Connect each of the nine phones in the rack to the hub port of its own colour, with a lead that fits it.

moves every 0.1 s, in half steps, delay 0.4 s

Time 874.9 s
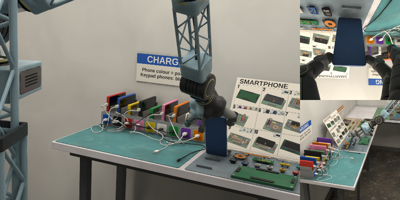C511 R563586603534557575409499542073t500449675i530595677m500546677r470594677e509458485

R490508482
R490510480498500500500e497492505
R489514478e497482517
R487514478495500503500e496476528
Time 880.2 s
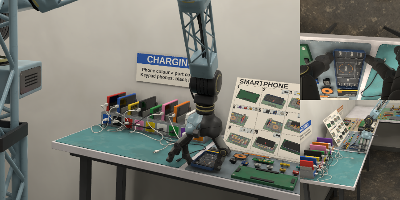C511 R552617580505599512410499543073t500449676i530607669m500545677r470606670e511456515

Rt500505500i500505497r500505497
hold
Rr500505497
Ri500503498r500504497
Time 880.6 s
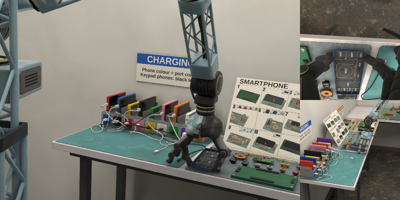C511 R552617580504599510410499543073t500449676i530607669m500546677r470606670e511456515

Ri500503498r500504498
R500500500t500504500r500503498
R500498500
R500498498
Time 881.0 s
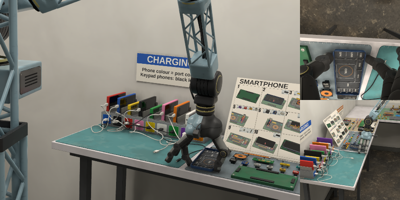C511 R552617580504599510410499543073t500449676i530611667m500546677r470611667e511456515

R500498498i500501499r500503498
Rr500502499
R500500500r500502499
Rr500501499
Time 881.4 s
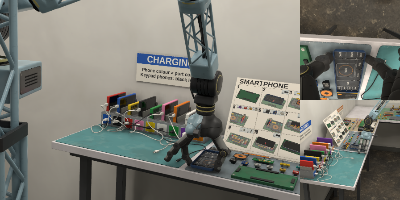C511 R552617580504599510410499543074t500449676i530614665m500545677r470614665e511456515

Rt500504500m500492499
Rt500501500m500497500r500500499
Rt500499500m500500501r500500501
Rm500501501
Rt500499500
Rt500499500m500501500
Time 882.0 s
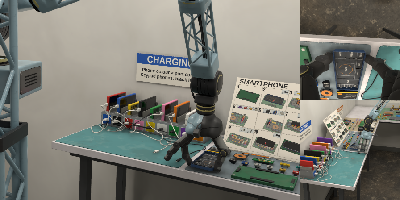C511 R552617580504599510410499543074t500448676i530614664m500545677r470617663e511456514

Rt500496500m500503500
Rt500493500i500503498m500509500r500502498
Rt500491500i500506496m500511500r500505496
Rt500494500i500507495m500508500r500506495
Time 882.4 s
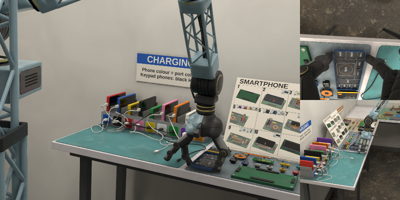C511 R552617580504599510410499543077t500447676i530614664m500547678r470617664e511456514

Rt500498500i500506495r500505495
Ri500505496r500503497
Rr500503498
Rr500503497
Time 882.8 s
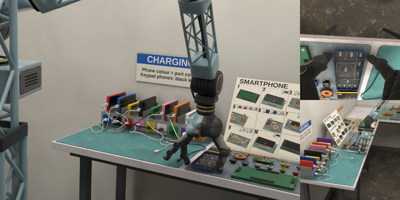C511 R552617580503599510410499543092t500440676i530619662m500556678r470620661e511456514

Rr500503497
hold
hold
hold
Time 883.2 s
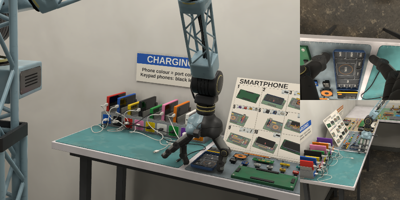C511 R552617580503599510410499543095t500440676i530625657m500558678r470623659e511456514

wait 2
R500494500
R500486500
R500476500
R500468500
R498462500498500500500
R498458500
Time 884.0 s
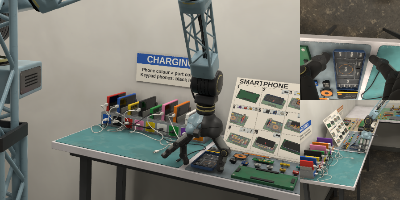C511 R552616580503599511410499543095t500440676i530625657m500558678r470624657e511455514

R500464502
R500476498
R500488500
hold
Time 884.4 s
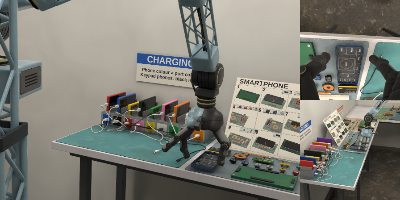C511 R551609580504599510410499543095t500440676i530625657m500558678r470624657e508450512

hold
hold
R496498501t500503500m500497500
R493498504498498500500t500507500m500493500
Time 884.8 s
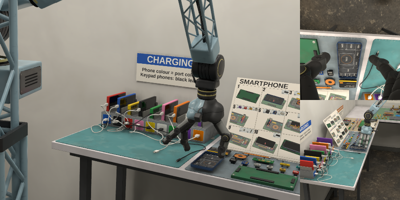C511 R552604580503599510410499543095t500440676i530625657m500558678r470624657e507448511

R490500510t500510500m500490500
R485502515498498498500t500510499m500489496
R477502519498498498500t500508497m500489491
R474502522498498500500t500509492m500489486
R472504522498498500500t500510488m500490486
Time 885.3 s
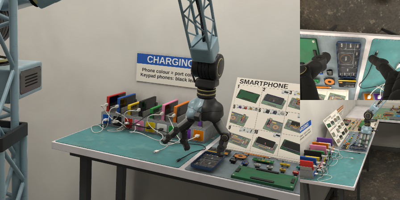C511 R551604581503600509410499543087t500443676i530625657m500554678r470624657e507448512

R472506524498498500500t500511485m500490491
R470506525496498501500t500511488m500490495
R470506525m500490499
R472506524498498500500t500505497m500490499
